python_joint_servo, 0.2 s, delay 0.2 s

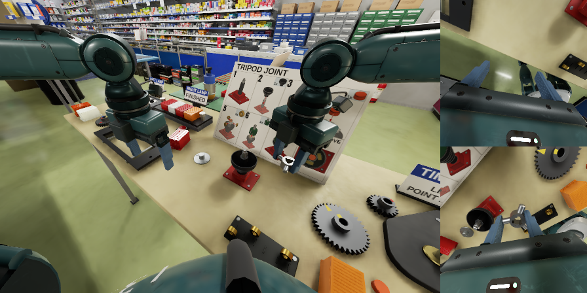R joints 127 36 -110 113 118 -83 125, 383 -123 170, 1 -1 -100, -81 -58 0, 44. L joints 134 51 -116 121 118 -86 43, 356 203 175, -1 1 -100, -34 -94 -1, 96. Torso joints 480. Base. Camera 114 9 421, 77 8 -63, 10 -99 0
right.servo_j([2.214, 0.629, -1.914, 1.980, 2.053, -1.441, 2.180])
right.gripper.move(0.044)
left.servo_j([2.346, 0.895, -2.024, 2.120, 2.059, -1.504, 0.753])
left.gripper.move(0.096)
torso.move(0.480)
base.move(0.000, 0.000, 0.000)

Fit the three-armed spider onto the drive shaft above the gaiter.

right.servo_j([2.095, 0.315, -1.897, 1.592, 2.059, -1.422, 2.194])
right.gripper.move(0.038)
left.servo_j([2.346, 0.895, -2.023, 2.120, 2.061, -1.505, 0.754])
